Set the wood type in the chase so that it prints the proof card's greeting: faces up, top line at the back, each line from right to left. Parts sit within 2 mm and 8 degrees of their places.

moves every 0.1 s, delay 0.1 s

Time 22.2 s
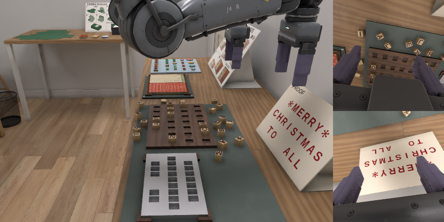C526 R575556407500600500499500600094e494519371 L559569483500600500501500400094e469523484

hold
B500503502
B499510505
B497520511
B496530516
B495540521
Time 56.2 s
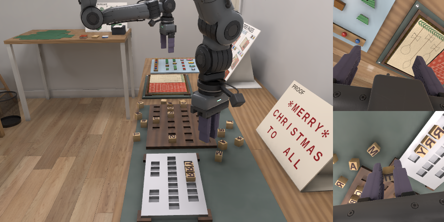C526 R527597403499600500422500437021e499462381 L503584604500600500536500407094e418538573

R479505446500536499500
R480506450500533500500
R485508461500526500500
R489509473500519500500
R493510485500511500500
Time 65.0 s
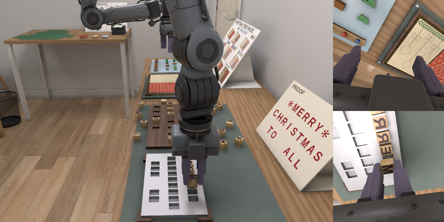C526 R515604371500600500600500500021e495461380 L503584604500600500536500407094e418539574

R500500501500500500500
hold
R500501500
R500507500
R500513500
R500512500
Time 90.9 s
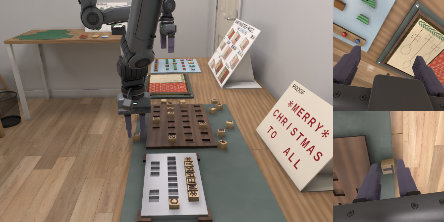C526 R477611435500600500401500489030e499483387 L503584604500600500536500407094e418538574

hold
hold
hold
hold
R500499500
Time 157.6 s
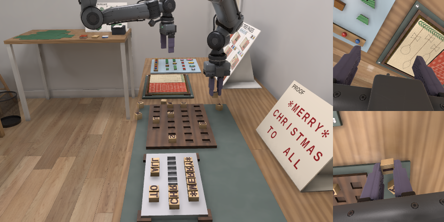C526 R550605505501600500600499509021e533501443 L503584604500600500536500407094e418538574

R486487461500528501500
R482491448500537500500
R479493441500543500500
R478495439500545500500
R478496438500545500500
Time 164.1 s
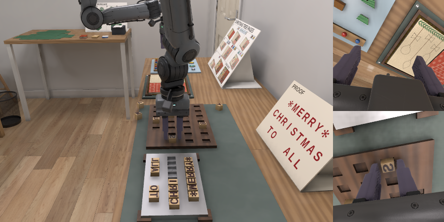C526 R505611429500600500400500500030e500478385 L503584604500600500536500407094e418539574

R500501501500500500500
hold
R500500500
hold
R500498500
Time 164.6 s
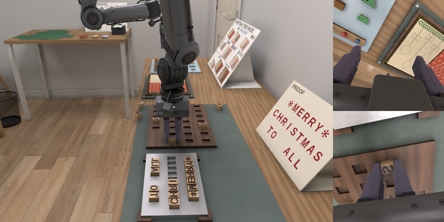C526 R505611429500600500400500499021e500479385 L503584604500600500536500407094e418539574

R500489500
R500480499
R501477494
R500478488
R500482473
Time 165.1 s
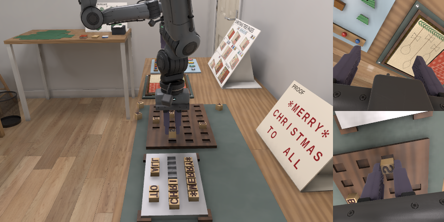C526 R505604428500600500400500499021e499472383 L503584604500600500536500407094e418539574

R499486458
R499490446
R499495441
R499501440
R499506444
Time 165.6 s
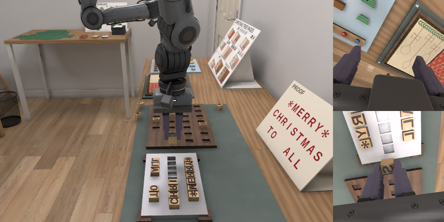C526 R504597405500600500400500499021e495457379 L503584604500600500536500407094e418539574

R499510456
R500512470
R499512484
R500511494
R500506498
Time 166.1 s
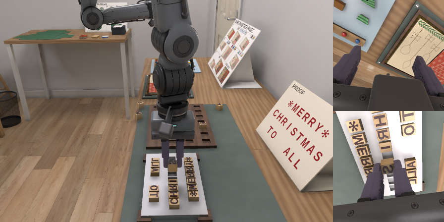C526 R504603384500600500400500499021e494458379 L503584604500600500536500407094e418539574

R500502500
hold
hold
R500507500
R500513500
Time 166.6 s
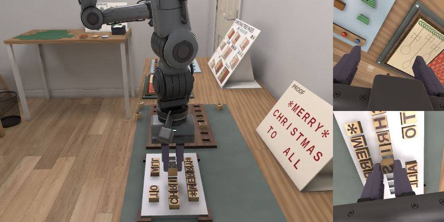C526 R504604383500600500400500499021e495459379 L503584604500600500536500407094e418539574

R499513501
R500510500
R500508500
R500507500
hold
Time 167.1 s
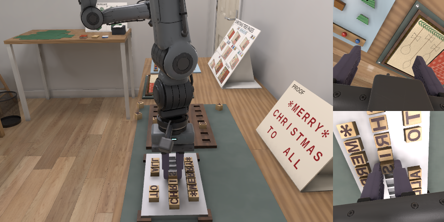C526 R504610384500600500400500499021e495465380 L503584604500600500536500407094e418539574

hold
hold
R500500500500500500510
R500500500500500500509
hold
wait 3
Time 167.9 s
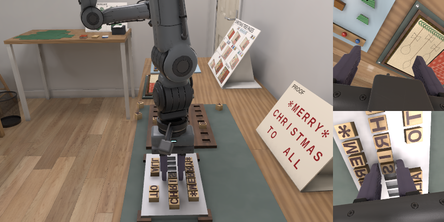C526 R504611383500600500400500499030e495466380 L503584604500600500536500407094e418539574

R500499500
R500491501
R499483504
R497481515500498500500
R493484529500497500500
R488488545500495500500
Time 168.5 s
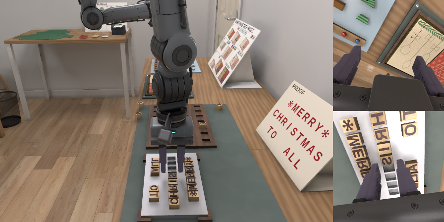C526 R503605386500600500400500498030e495460379 L503584604500600500536500407094e418539574

R485490555500493500500
R484493561500492500500
R484495562500493500500
R483496563500493500500
R483497563501492500500
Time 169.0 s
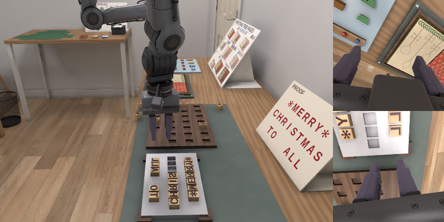C526 R496600416500600499401500486030e495462380 L503584604500600500536500407094e418539574

R484499562501492501500
R484500562500493501500e511542517
R484501563500493500500e513547523
R484502563500492500500
R483503562500492500500
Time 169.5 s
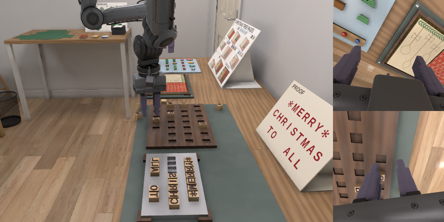C526 R487599451500600500404500472030e500483387 L503584604500600500536500407094e418539574

R484504562500493500500
R484506561500493500500
R484508559500493500500
R487510548499494500500e498541551
R490512536499496500500
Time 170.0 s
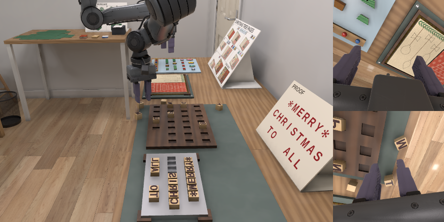C526 R478602484500600501409500458030e503513412 L503584604500600500536500407094e418539574

R494513521500497500500
R497512508
R500507501
hold
hold
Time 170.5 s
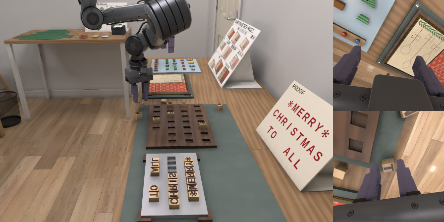C526 R476608495500600500411500454030e502521423 L503584604500600500536500407094e418538574

hold
hold
hold
R500506500
R500512500
R500511500
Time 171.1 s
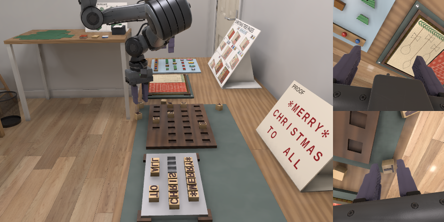C526 R476610495500600500411500454030e502521423 L503584604500600500536500407094e418538574

R500507500500500500482
hold
hold
hold
hold
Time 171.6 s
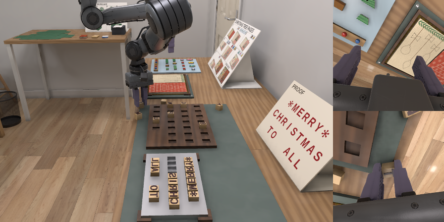C526 R476612495500600500411500454021e503521424 L503584604500600500536500407094e418538574

hold
R500498500
R500488500
R500478499
R502476493500496500500
R505480485499489500500
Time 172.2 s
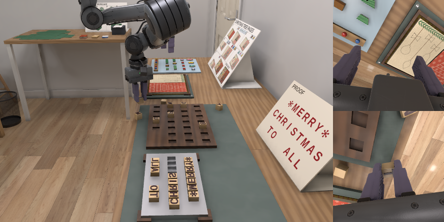C526 R476606495500600501411500454021e502521423 L503584604500600500536500407094e418538574

R509485469499478500500
R512488455500467500500e521459462
R514491447500463500500e520448457
R515494447500462501500
R514496449500462501500
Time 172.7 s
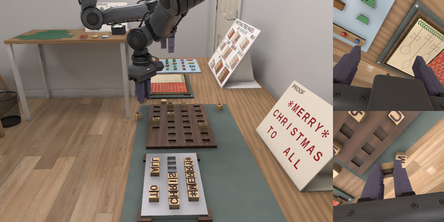C526 R481599473500600499447500415021e509505407 L503584604500600500536500407094e418539573

R514496448501462500500
R515497446501461500500
R516498445500459500500
R516499444500458500500
R516500441500456500500
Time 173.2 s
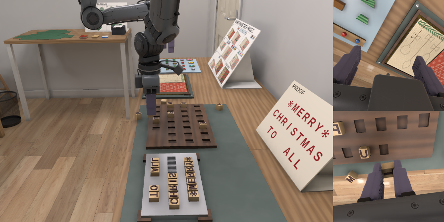C526 R489597444500600500519500402021e504478387 L503584604500600500536500407094e418538573

R517501437500454500500
R517502436501453500500
R517503437501453500500
R516505438500455500500
R516507442500457499500
